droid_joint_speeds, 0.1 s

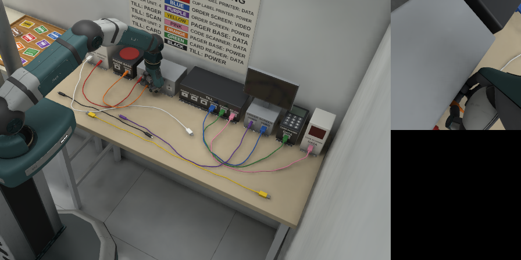R joints -79 66 62 58 83, 144 611 876, -62 -4 -79, 78 -12 -61, 0, tips 16 36 106, 19 56 108, 7 44 63. Torso joints 711. Base. Camera 849 -484 2039, -26 62 -74, 89 45 6

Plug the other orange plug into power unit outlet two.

[0.00, -0.01, -0.03, 0.05, 0.00, 1.00, 0.000, 0.000, 0.000, 0.000, 0.000, 0.000, 0.000, 0.000, 0.000, 0.000, 0.000, 0.000, 0.00]
